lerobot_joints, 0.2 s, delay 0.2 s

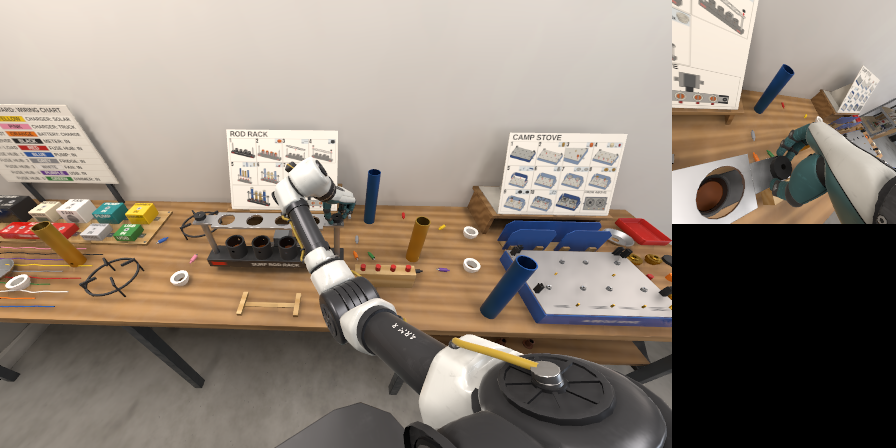R joints 45 -1 66 -36 -97 65, 594 -323 252, 0 1 -100, 28 -96 -1, 32, tips 14 23 125, 24 70 125, 5 70 126, -10 42 56, -22 42 51. Torso joints 454. Base. Head -28 42. Camera 67 -42 763, 66 -35 -67, -47 -88 0
{"j1.pos": 45.3, "j2.pos": -0.6, "j3.pos": 65.8, "j4.pos": -35.8, "j5.pos": -97.3, "j6.pos": 65.0, "grip.pos": 33, "thumb_x.pos": 14.1, "thumb_y.pos": 23.1, "thumb_z.pos": 124.6, "index_x.pos": 24.0, "index_y.pos": 69.6, "index_z.pos": 125.0, "middle_x.pos": 5.4, "middle_y.pos": 69.6, "middle_z.pos": 125.9, "ring_x.pos": -10.0, "ring_y.pos": 42.4, "ring_z.pos": 56.1, "little_x.pos": -21.8, "little_y.pos": 41.6, "little_z.pos": 50.9, "t1.pos": 454.1, "forward.pos": 0.0, "left.pos": 0.0, "turn_left.pos": 0.0, "pan.pos": -27.9, "tilt.pos": 42.0}

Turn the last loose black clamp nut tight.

{"j1.pos": 35.9, "j2.pos": 8.2, "j3.pos": 86.5, "j4.pos": -5.1, "j5.pos": -87.5, "j6.pos": 18.8, "grip.pos": 36, "thumb_x.pos": 14.9, "thumb_y.pos": 21.9, "thumb_z.pos": 124.5, "index_x.pos": 24.0, "index_y.pos": 70.1, "index_z.pos": 125.0, "middle_x.pos": 6.3, "middle_y.pos": 72.3, "middle_z.pos": 125.9, "ring_x.pos": -10.0, "ring_y.pos": 41.4, "ring_z.pos": 60.1, "little_x.pos": -21.8, "little_y.pos": 40.6, "little_z.pos": 53.9, "t1.pos": 454.1, "forward.pos": 0.0, "left.pos": 0.0, "turn_left.pos": 0.0, "pan.pos": -27.9, "tilt.pos": 42.0}
